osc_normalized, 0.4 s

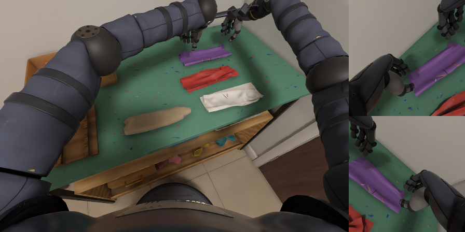R 778 -235 878, 10 8 -99, 87 47 13, 30, tips 15 24 124, 21 69 126, 4 70 126, -12 70 122, -28 72 110. L 721 -75 877, 13 1 -99, -97 -19 -13, 30, tips 15 -24 124, 21 -69 125, 4 -70 126, -12 -70 122, -28 -71 109. Base. Head 0 58. Camera 119 0 1260, 53 0 -85, 0 -100 0

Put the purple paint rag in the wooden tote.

[-0.049, -0.020, -0.101, -0.013, 0.014, 0.001, 0.37, 0.000, 0.000, 0.000, 0.000, 0.000, 0.000, 0.000, 0.000, 0.000, 0.000, 0.000, 0.000, 0.000, 0.000, 0.000, -0.048, -0.015, -0.098, 0.000, 0.028, -0.014, 0.38, 0.000, 0.000, 0.000, 0.000, 0.000, 0.000, 0.000, 0.000, 0.000, 0.000, 0.000, 0.000, 0.000, 0.000, 0.000, 0.000, 0.000, 0.000, 0.000, 0.000]
